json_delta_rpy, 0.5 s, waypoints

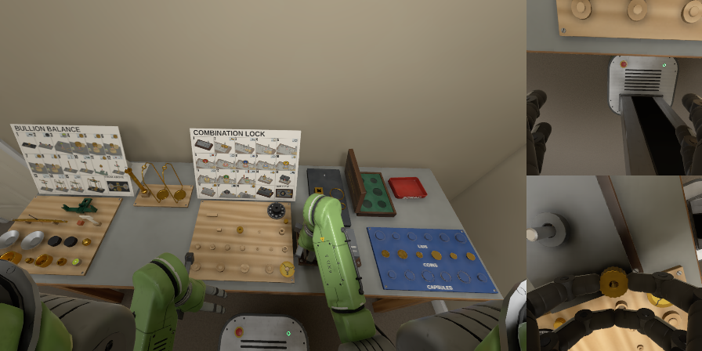R 362 -135 72, 0 0 -100, -93 36 0, 19, tips 18 -17 130, 18 18 131, -18 6 130, -18 -6 130. L 188 187 121, 0 0 -100, 0 -100 0, 126, tips 18 74 147, 18 -74 147, -18 -74 147, -18 74 147. Base. Camera 105 2 796, 61 1 -79, 2 -100 0

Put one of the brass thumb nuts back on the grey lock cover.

{"right": {"position": {"x": 10.6, "y": -16.5, "z": -0.6}, "rotation": {"roll": 0.1, "pitch": 0.0, "yaw": -68.3}, "grip": 0.03, "thumb": {"thumb_x": 0.1, "thumb_y": 9.5, "thumb_z": -4.1}, "index": {"index_x": 0.0, "index_y": -13.9, "index_z": -6.8}, "middle": {"middle_x": 0.0, "middle_y": -11.9, "middle_z": -7.3}, "ring": {"ring_x": 0.0, "ring_y": 11.9, "ring_z": -7.3}}, "left": {"position": {"x": -0.1, "y": -0.1, "z": 0.0}, "rotation": {"roll": 0.0, "pitch": 0.1, "yaw": 0.0}}, "base": {"forward": -0.2, "left": -0.1, "turn_left": 0.0}}
